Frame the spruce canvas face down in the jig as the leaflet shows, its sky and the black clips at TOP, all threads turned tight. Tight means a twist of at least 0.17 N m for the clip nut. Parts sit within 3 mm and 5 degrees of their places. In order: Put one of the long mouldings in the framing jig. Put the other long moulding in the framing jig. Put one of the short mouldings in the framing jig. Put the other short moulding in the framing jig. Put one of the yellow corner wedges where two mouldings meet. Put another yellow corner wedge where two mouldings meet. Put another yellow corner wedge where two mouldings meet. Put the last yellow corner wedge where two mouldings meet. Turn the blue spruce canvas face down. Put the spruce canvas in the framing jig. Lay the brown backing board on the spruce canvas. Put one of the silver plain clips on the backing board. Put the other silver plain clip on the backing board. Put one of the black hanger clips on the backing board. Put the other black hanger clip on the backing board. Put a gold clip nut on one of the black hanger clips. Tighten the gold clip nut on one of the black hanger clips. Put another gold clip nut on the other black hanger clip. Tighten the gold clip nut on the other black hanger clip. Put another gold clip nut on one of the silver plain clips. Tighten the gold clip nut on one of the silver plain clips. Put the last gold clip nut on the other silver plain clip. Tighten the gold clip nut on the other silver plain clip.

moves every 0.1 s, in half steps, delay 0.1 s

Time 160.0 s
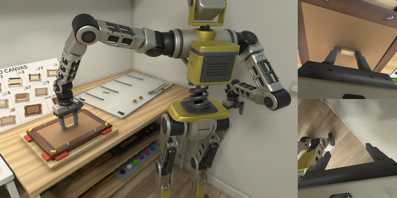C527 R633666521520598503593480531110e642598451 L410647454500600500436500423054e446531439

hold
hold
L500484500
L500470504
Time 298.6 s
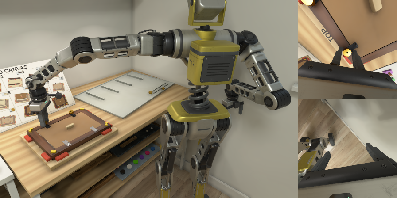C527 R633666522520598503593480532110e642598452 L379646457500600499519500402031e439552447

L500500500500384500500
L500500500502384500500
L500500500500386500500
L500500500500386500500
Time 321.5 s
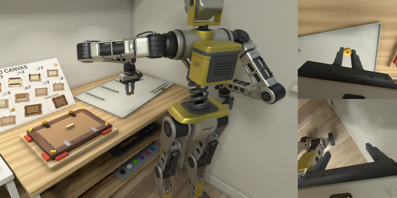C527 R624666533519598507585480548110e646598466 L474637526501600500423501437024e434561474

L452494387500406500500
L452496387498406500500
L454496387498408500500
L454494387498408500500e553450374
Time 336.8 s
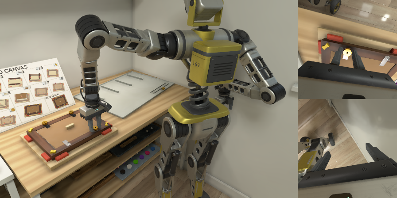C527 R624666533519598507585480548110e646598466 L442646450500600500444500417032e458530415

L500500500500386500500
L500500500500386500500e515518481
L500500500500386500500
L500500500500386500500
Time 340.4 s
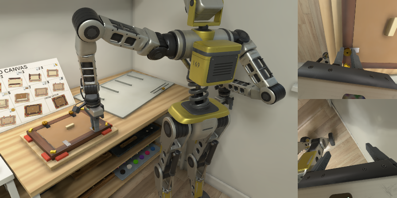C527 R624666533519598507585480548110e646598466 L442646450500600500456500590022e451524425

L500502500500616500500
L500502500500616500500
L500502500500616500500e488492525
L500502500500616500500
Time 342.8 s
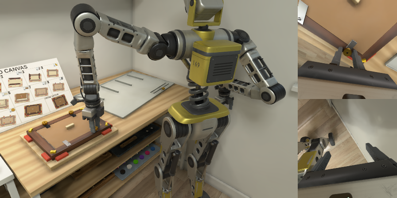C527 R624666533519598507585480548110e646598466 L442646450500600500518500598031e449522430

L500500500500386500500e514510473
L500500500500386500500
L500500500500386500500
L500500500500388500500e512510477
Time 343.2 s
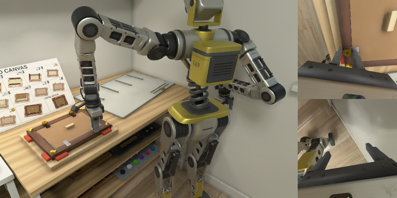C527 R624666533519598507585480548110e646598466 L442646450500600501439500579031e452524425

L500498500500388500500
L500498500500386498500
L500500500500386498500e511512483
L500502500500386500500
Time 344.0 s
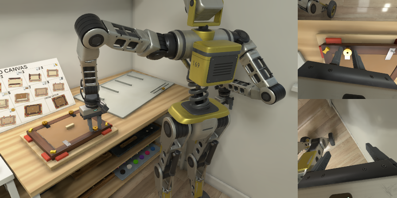C527 R624666533519598507585480548110e646599466 L442646450500600500428500431031e457529417

L500500500500386498500
L500500500500388500500e515516481
L500500500500388500500
L500498500500386500500
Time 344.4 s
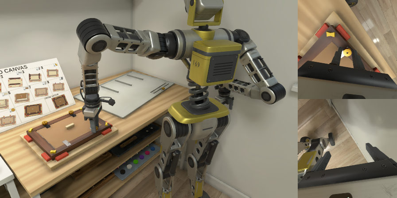C527 R624666533519598507585480548110e646598466 L442646450500600500503500400031e459532413

L500500500500386500500e517518481
L500500500500386500500
L500500500500386500500
L500500500500386500500e517520483
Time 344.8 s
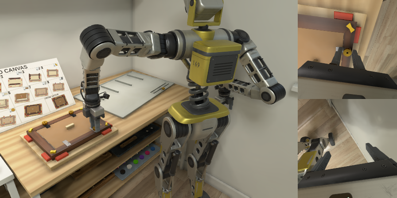C527 R624666533519598507585480548110e646598466 L442646450500600500576500435031e463536409

L500500500500386500500e524526476
L500500500500412500469e525530478
L500500500500456500500
hold
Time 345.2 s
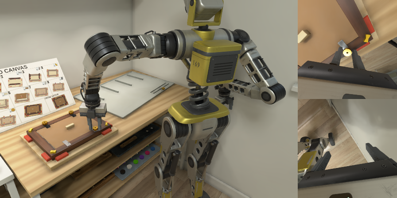C527 R624666533519598507585480548110e646598466 L442646450500600500600500507030e467541405

hold
L500500500500528500500
L500500500500574500500
L500500500500608500500e483480515
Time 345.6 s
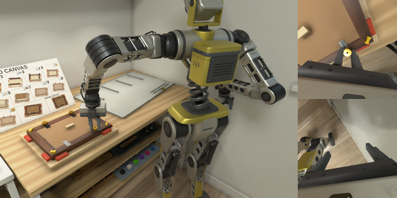C527 R624666533519598507585480548110e646598466 L442646450500600500600500505023e467541405

L500500500500620500500
L500500500500622500500
L500500500500622500500e483480517
L500500500500622500500
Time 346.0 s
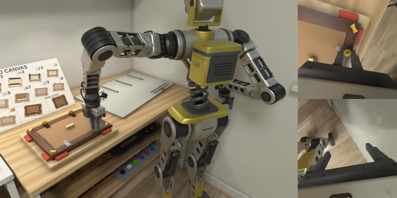C527 R624666533519598507585480548110e646598466 L442646450500600500562500422022e462535410

L500500500500622500500
L500500500500622500500e485484517
L500500500500620500500
L500500500500620500500
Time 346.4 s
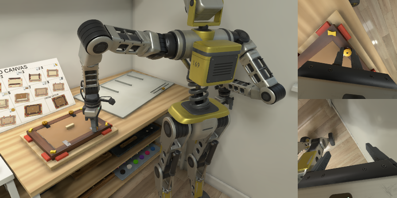C527 R624666533519598507585480548110e646598466 L442646450500600500489500401022e460532413

L500500500500622500500e487486517
L500500500500622500500
L500500500500622500500
L500500500500622500500e489488517
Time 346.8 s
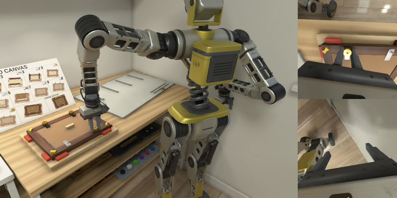C527 R624666533519598507585480548110e645598467 L442646450500600500416500446022e457529417

L500500500500620500500
L500500500500620500500
L500500500500622500500e487488521
L500500500500622500500
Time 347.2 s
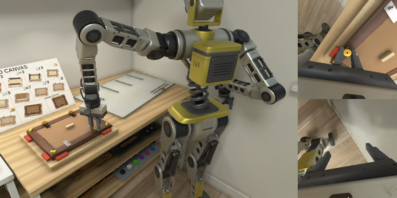C527 R624666533519598507585480548110e645598466 L442646450500600500409500542022e453526422

L500500500500622500500
L500500500500622500500e489490519
L500500500500620500500
L500500500500620500500
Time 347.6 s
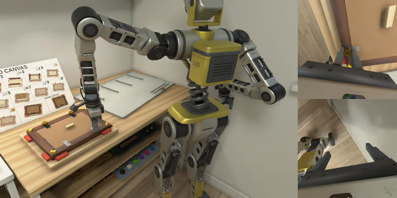C527 R624666533519598506585480548110e646598466 L442646450500600500476500597022e451524427

L500500500500622500500e488490525
L500500500500622500500
L500500500500622500500
L500500500500622500500e486492533
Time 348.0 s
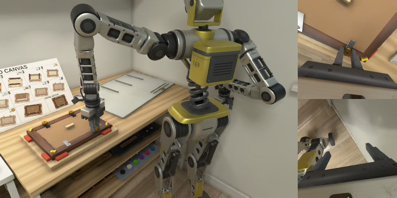C527 R624666533519598507585480548110e646598466 L442646450500600500551500586022e448522431

L500500500500622500500
L500500500500594500500
L500500500500546500500
hold
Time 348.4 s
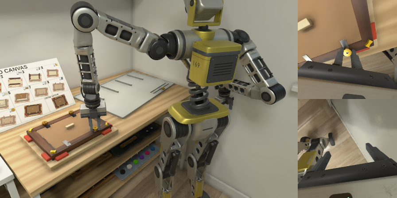C527 R624666533519598507585480548110e646598466 L442646450500600500598500520022e445520438

hold
L500500500500500500510
L500500500500500500509
hold
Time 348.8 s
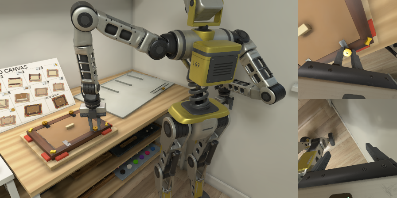C527 R624666533519598507585480548110e646598466 L442646450500600500599500515033e445520439

hold
L500500500500492500500
L500500500500456500500e500500500
L500500500500416500500
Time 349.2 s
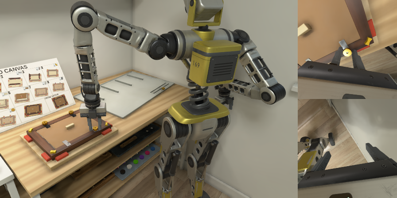C527 R624666533519598507585480548110e646598466 L442646450500600500599500517032e445520439

L500500500500398500500
L500500500500394500500
L500500498500394500500
L500500500500394500500
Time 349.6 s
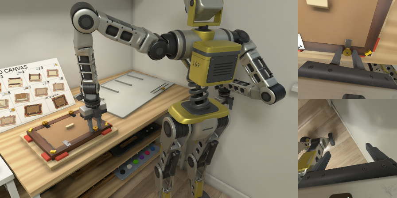C527 R624666533519598507585480548110e646598466 L442646450500600500566500575032e447521435

L500500500500394500500e514510469
L500500500500394500500
L500500500500394500500
L500500500500394500500
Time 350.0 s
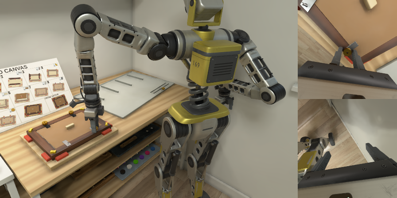C527 R624666533519598507585480548110e646598466 L442646450500600500493500600032e450523429

L500500500500394500500e512510475
L500498500500394500500
L500498500500394500500
L500500500500394498500
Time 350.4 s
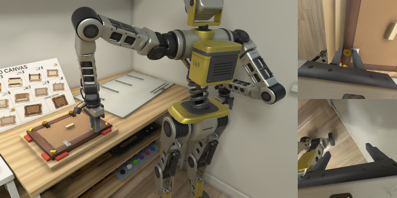C527 R624666533519598507585480548110e646598467 L442646450500600500425500566032e452525424

L500500500500392500500e513512479
L500500500500400500469
L500500500500438500500
L500500500500476500500
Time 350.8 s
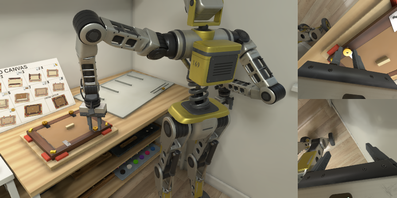C527 R624666533519598507585480548110e645598467 L442646450500600500400500495027e454527420

hold
L500500500500508500500
L500502500500548500500
L500502500500588500500e491494515
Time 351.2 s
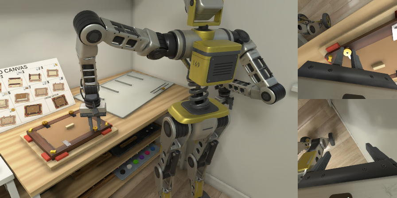C527 R624666533519598507585480548110e645598467 L442646450500600500401500487023e455527420

L500502500500608500500
L500502500500612500500
L500502500500614500500e489492517
L500502500500614500500
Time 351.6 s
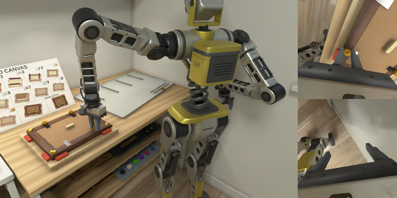C527 R624666533519598507585480548110e646598466 L442646450500600500416500555023e452525424

L500502500500614500500
L500502500500612500500
L500502500500612500500e489492521
L500502500500606500500
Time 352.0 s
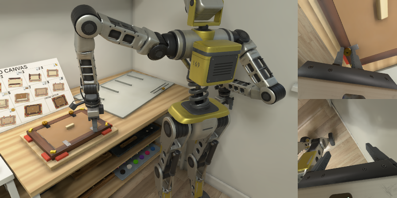C527 R624666533519598507585480548110e646598466 L442646450500600500484500599023e450523429

L500502500500568500500
L500502500500526500500
L500502500500506500500
hold
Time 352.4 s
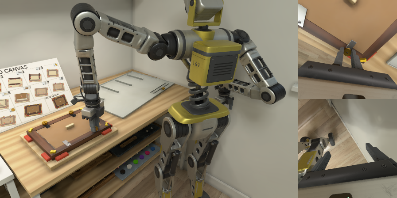C527 R624666533519598507585480548110e646598466 L442646450500600500533500594023e448522432

L500502500500502500511
L500500500
hold
hold
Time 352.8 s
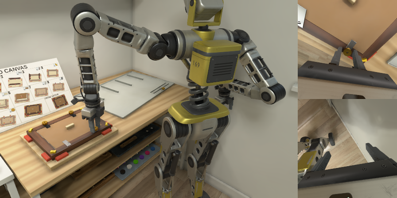C527 R624666533519598507585480548110e646598466 L442646450500600500534500594034e448522432

hold
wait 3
L500486500
L502472506500496500500
L516466527500482500500
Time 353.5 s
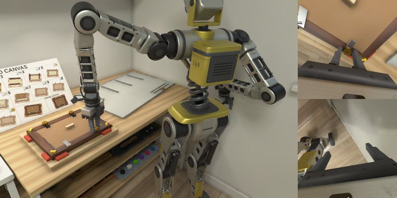C527 R624666533519598507585480548110e646598466 L442644450500600500534500594034e449521432

L534470552500466500500
L548482577500448500500
L559494596500436500500
L564500606500430500500
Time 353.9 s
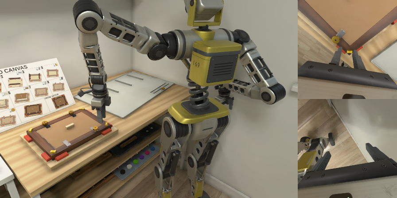C527 R624666533519598507585480548110e646598466 L450639463500600500505500600034e451519429

L564500606500428500500
L564500604500426500500
L564500604500426500500
L564502606500428500500
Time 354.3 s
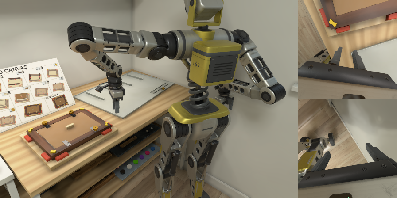C527 R624666533519598507585480548110e646598466 L463639485500600500454500589034e444537431

L564502606500428500500
L564500604500428500500
L564500604500428500500e490602611
L564500606502428500500e505590620
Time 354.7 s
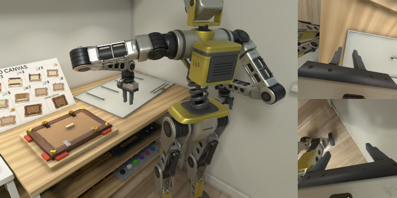C527 R624666533519598507585480548110e646598466 L477639508500600500416500554034e436561449

L564500606502428500500
L566500604500428500500
L566500604500428500500
L566500606500428500500
